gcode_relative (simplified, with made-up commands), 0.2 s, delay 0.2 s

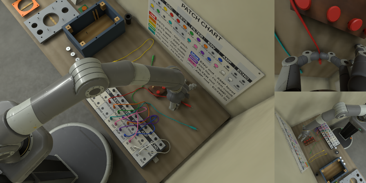R 702 -351 13, 11 -24 -96, 98 16 7, 0, tips 0 -13 157, 30 112 167, 0 6 160, -30 111 168. Base. Camera 311 -425 1184, 23 22 -95, 66 -75 -2

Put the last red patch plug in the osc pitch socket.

G91 G1 X-0.1 Y0.4 Z16.2
M100 (thumb) 0.0 -3.5 2.5
M100 (index) 0.0 -4.9 3.0
M100 (middle) 0.0 5.0 4.5
M100 (ring) 0.0 -4.5 2.6
